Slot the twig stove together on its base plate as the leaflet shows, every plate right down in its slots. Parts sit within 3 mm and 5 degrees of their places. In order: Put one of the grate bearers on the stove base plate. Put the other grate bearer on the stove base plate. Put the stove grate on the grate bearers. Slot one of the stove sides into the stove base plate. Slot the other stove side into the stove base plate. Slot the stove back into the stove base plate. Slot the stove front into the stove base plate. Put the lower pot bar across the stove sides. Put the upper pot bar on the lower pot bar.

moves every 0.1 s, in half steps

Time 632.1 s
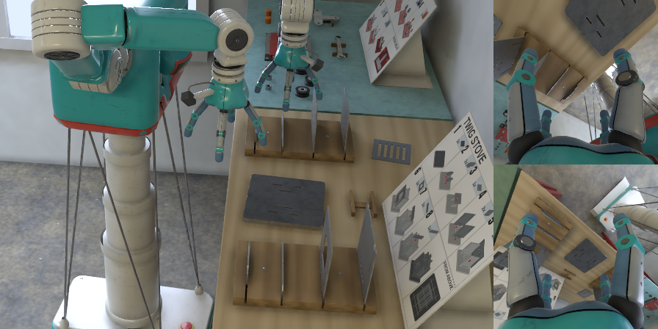C533 R500681556500600499514501599126t500427623i572500623m500572623r428500623e430621536 L535701641499600500486500401126t500573623i573500623m500427623r427500623e529657713

R498498501 L498498501
B499500497
B495500489
R497496500 L497496500 B489500477
B484500465
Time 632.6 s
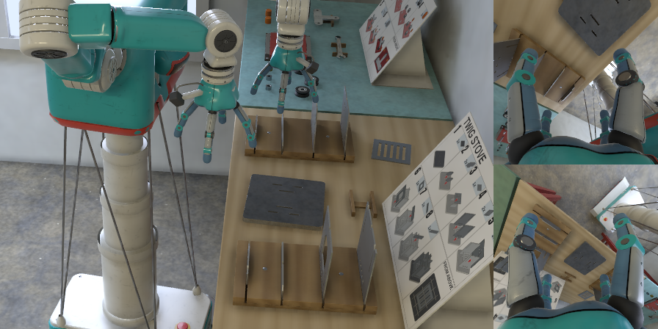C533 R493682554500600499518501598126t500427623i572500623m500572623r428500623e424621537 L531701638499600500482500402126t500573623i573500623m500427623r427500623e528657711

R490496500 L492494499 B480499455
B475498444
R499498498 B471498432
L497498500 B468498419
B465497409
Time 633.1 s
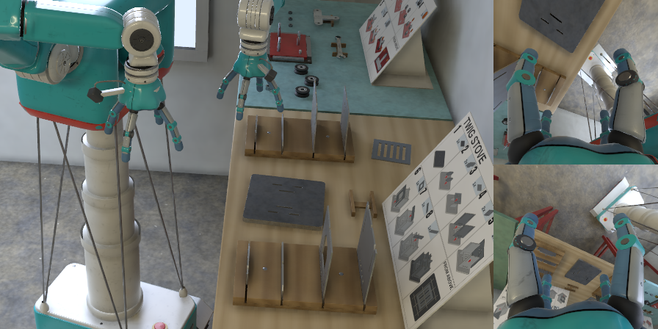C533 R457681551500600499535501594126t500427623i572500623m500572623r428500623e389622545 L509701627499600500465500406126t500573623i573500623m500427623r427500623e520657699

R497498500 B464496401
L499498498 B463495395
B464494394
B465492395
B468490398
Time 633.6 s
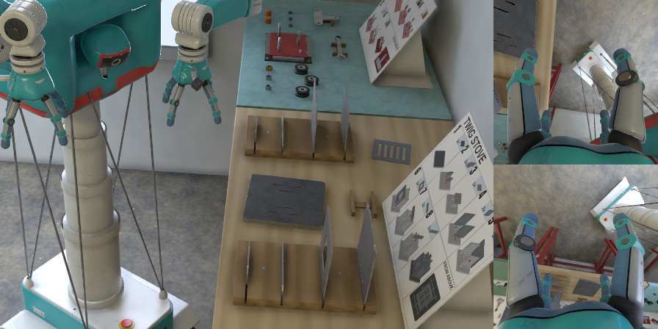C533 R405681557500600499559501581126t500427623i572500623m500572623r428500623e338622569 L476701615499600500441500419126t500573623i573500623m500427623r427500623e506657682

B471489401
B473488406
B477487414
B481485425
B485484435
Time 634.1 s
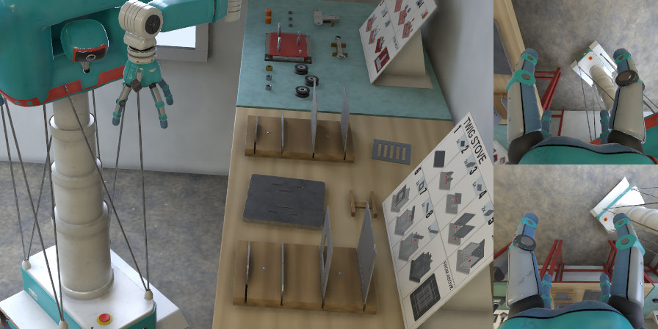C533 R370681568500600499574501567126t500427623i572500623m500572623r428500623e306622595 L452701611500600500426500433126t500573623i573500623m500427623r427500623e494657670

R503500498 B489484444
L501498502 B494483459
R503498500 B501481476
R503498498 L504498499 B511481488
R502498496 B522481501
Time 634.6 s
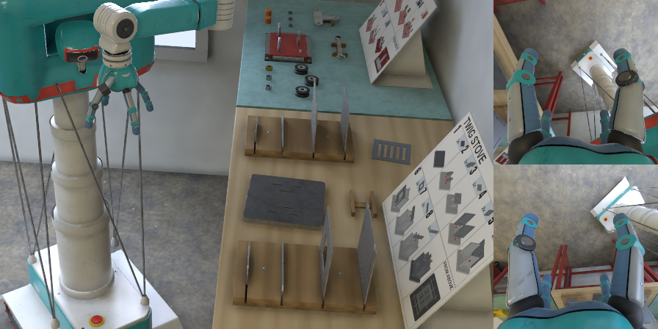C533 R355681571500600499582501557126t500427623i572500623m500572623r428500623e293622609 L441701603500600500418500443126t500573623i573500623m500427623r427500623e490657657

B532482511
R508498497 B541483510
B549483507
L498498501 B556483505
B561484504
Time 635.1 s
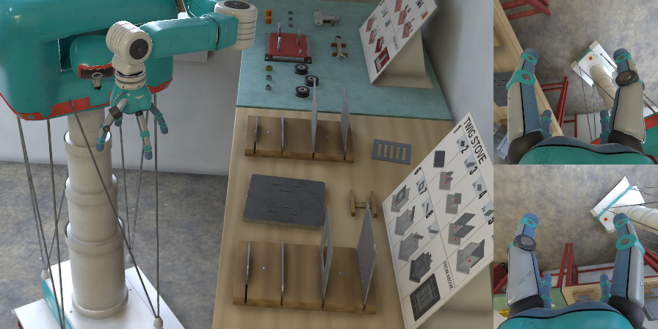C533 R365681551500600499585501553126t500427623i572500623m500572623r428500623e304621594 L452701579500600500415500447126t500573623i573500623m500427623r427500623e502657633

B565484503
B567485502
B566485503
B564486504
B560486505
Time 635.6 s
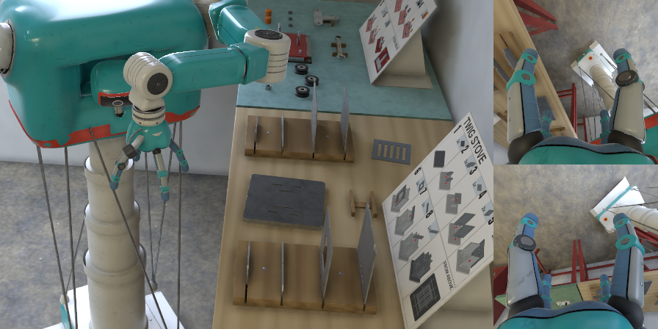C533 R375681524499600500588501547126t500427623i572500623m500572623r428500623e317621571 L465701546499600501412500453126t500573623i573500623m500427623r427500623e518657596

R498498504 B553486507
L498496504 B545486510
B536486513
B525486515
B514486518
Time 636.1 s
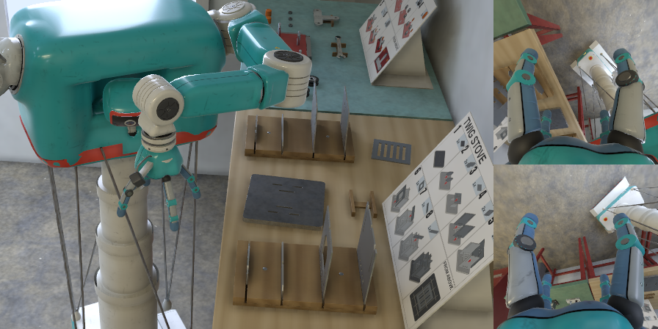C533 R380682508499600500590501544126t500427623i572500623m500572623r428500623e325621556 L471702527499600501410500456126t500573623i573500623m500427623r427500623e526657573

B505485523
R498496504 B500486525
B498487524
B498488527
B498489534
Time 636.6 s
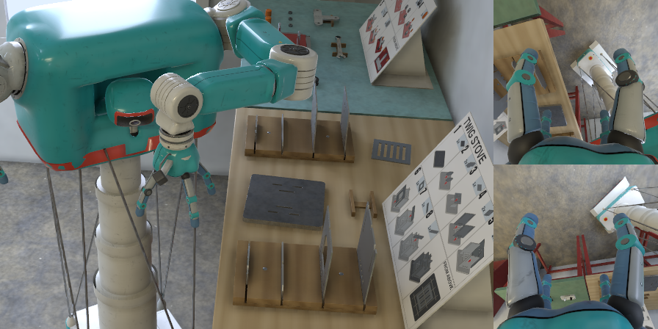C533 R391681503500600499585501552126t500427623i572500623m500572623r428500623e331621545 L479701530500600500415500448126t500573623i573500623m500427623r427500623e530657579

L501498502 B498490543
R501498502 B498491551
R503498500 B498492558
B498494563
B498496568
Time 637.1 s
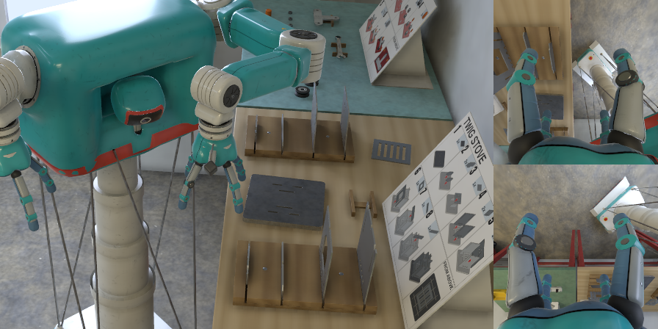C533 R416681495500600499572501569126t500427623i572500623m500572623r428500623e347621525 L496701540499600500428500431126t500573623i573500623m500427623r427500623e536657598

L501498502 B499498573
B500500577
R501498502 B500502579
B500505581
B501507581
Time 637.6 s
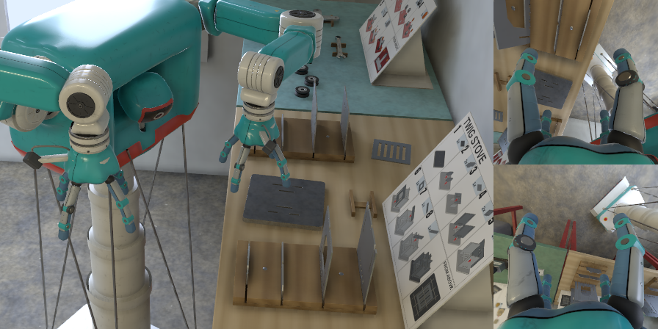C533 R452681493500600499550501587126t500427623i572500623m500572623r428500623e377621503 L516701559499600500450500413126t500573623i573500623m500427623r427500623e537657625

B502510579
L503498500 B502512576
B501514572
B501517563
B500519554
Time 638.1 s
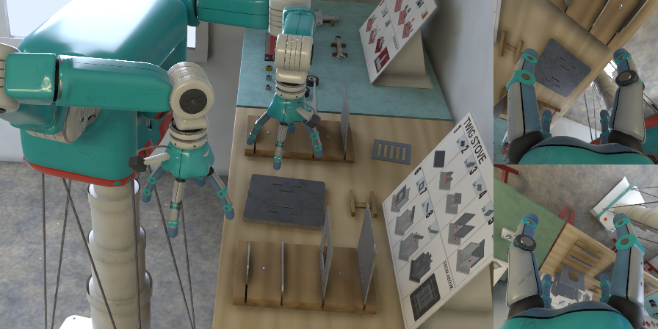C533 R489681500500600499523501597126t500427623i572500623m500572623r428500623e414621488 L531701582499600500477500403126t500573623i573500623m500427623r427500623e533657652

B498521544
B497523538
L494496499 B496525537
B496526529
R497498500 B496527525
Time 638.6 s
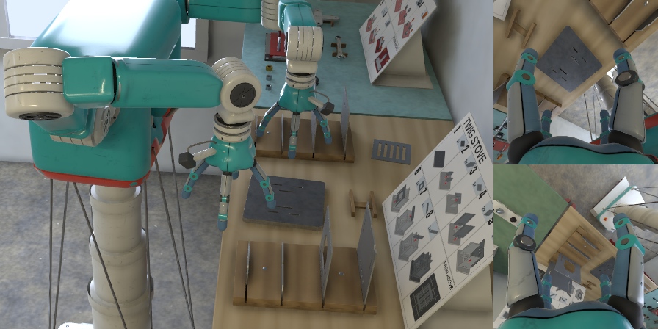C533 R504681506500600499511501599126t500427623i572500623m500572623r428500623e433621485 L536701593499600500489500401126t500573623i573500623m500427623r427500623e529657663

L497496500 B496528515
hold
hold
hold
hold
